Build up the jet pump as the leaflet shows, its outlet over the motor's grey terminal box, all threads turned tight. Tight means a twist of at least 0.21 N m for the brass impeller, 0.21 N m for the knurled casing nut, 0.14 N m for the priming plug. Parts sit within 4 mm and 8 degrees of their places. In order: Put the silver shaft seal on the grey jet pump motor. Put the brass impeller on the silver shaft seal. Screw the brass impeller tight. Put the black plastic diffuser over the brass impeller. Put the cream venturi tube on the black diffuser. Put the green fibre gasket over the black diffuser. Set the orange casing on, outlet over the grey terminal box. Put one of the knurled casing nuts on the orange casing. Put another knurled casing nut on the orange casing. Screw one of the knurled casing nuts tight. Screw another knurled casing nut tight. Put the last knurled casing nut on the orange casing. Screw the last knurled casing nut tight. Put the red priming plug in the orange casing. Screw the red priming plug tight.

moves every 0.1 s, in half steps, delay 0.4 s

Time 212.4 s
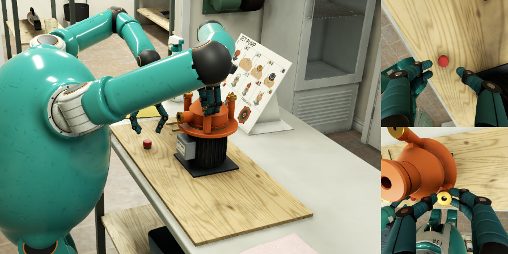C524 R518643602502598518536516408020t500479646i512516646m488517646e513583517 L472681643500600500600500497046t500532645i512469647m488469647e439607709

R500500500502502502500t500501500i500500501m500499500
Rt500498500i500501500m500501500
R498500502500498500500t500497500i500503500m500503500
R498500502499478496500t500496500i500504500m500504500
R498500502500452490500t500496500i500506500m500506500
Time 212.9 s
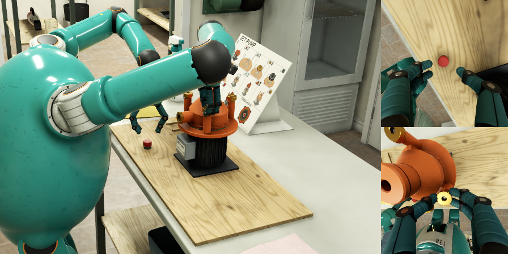C524 R518643602502598519534517407021t500479646i512517646m488517646e513582517 L472681643500600500600500497046t500532645i512469647m488469647e439607709

R498502500500422486500i500507500m500506500
R500502498499402482500i500504500m500504500e506512497
R500500498499394480500
R500500498499392480500
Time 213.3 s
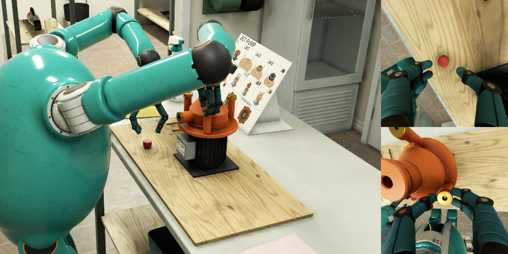C524 R518643602502598519544516412028t500475646i512521646m488521646e513582517 L472681643500600500600500497046t500532645i512469647m488469647e439607709

R500500498499392480500
R500502498499392478500e504512499
R500500498499390478500
R500500498497390480500
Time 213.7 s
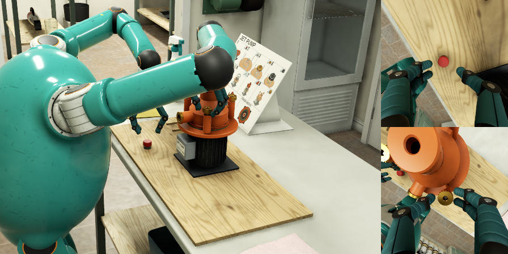C524 R518643602502598519593506463035t500473646i512525646m488525646e514585516 L472681643500600500600500497046t500532645i512469647m488469647e439607709

R502504498497392480500
R502500500499392480500e504510501
R502498500499390480500
R502498500499390478500
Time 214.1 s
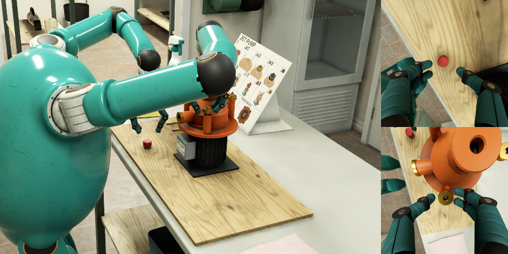C524 R518643601502598519590490542035t500473646i512525646m488525646e516589516 L472681643500600500600500497046t500532645i512469647m488469647e439606709

R502500500499392478500
R502502500497392480500e505512503
R502502502497390480500
R500500502499390480500
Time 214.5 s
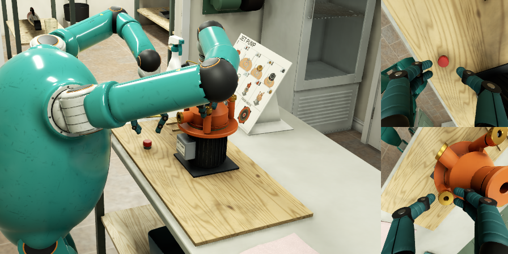C524 R518643601502598519530481593035t500473646i512525646m488525646e517592516 L472681643500600500600500497046t500532645i512469647m488469647e439607709

R500500502499392480500
R502500502499392478500e504510501
R502500502499392478500
R500500502499390480500
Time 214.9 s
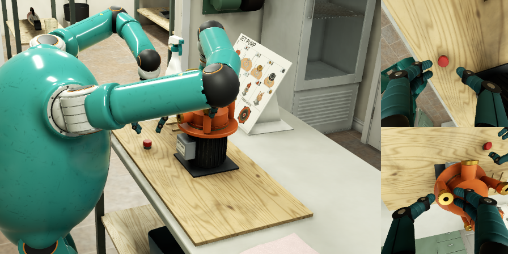C524 R518643601502598519451484586035t500473646i512525646m488525646e518595516 L472681643500600500600500497046t500532645i512469647m488469647e439606709

R498498502499392480500e503510506
R500500502497392478500
R500500502499392478500
R498502500499392480500
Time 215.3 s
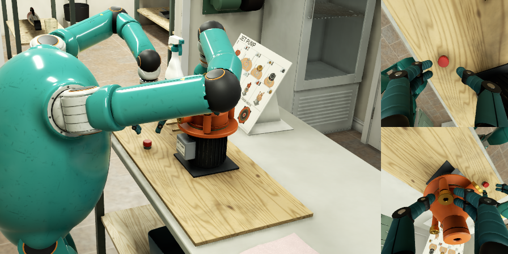C524 R519643601502598519403497523035t500473646i512525646m488525646e519598517 L472681643500600500600500497046t500532645i512469647m488469647e439607709

R498500500499390480500e503508504
R498498502499394480500
R498500502497414482500
R498500500498438488500
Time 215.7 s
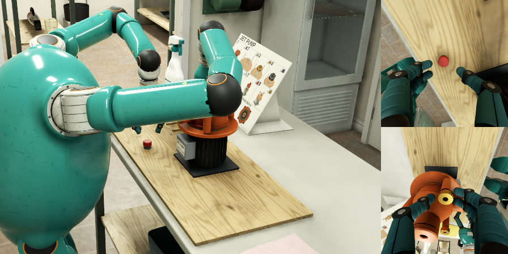C524 R519643602502598519417512446035t500473646i512525646m488525646e520601518 L472681643500600500600500497046t500532645i512469647m488469647e439607709

R500500500499466494500
hold
hold
R500500500500498500500t500505499i500496500m500497500
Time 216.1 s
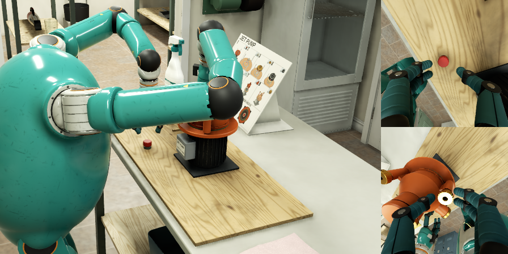C524 R518643602502598519473518406035t500473646i512525646m488525646e521604519 L472681643500600500600500497046t500532645i512469647m488469647e439607709

Rt500506499i500491500m500491500
R500500500500498500500i500496500
R500500500500502500500t500505500i500496500m500496500
R500500500501524504500t500504500i500501500m500501500
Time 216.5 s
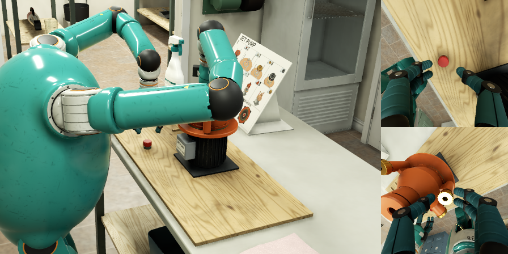C524 R518643602502598519483519403035t500473646i512525646m488525646e521604519 L472681643500600500600500497046t500532645i512469647m488469647e439607709

R500500500501550508500t500499500i500499500m500499500
R502500500502578514500t500503499i500497499m500495499e497486494
R502500500503598518500t500506498i500493498m500492498
R502500498501606520500t500507498i500494498m500494498
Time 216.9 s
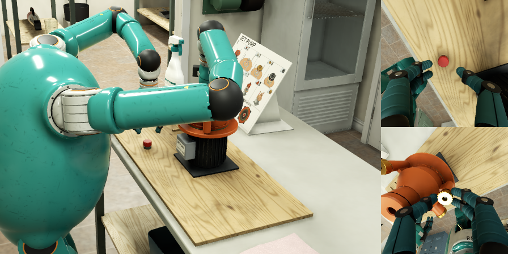C524 R518643602502598519481519404024t500479645i512520647m488520647e521604519 L472681643500600500600500497046t500532645i512469647m488469647e439607709

R500498500501608522500t500507498i500495499m500493498e495486495
R500500500501608522500t500507497
R500500498501608520500t500505498i500496499m500495498
R500500498501608520500e495486495
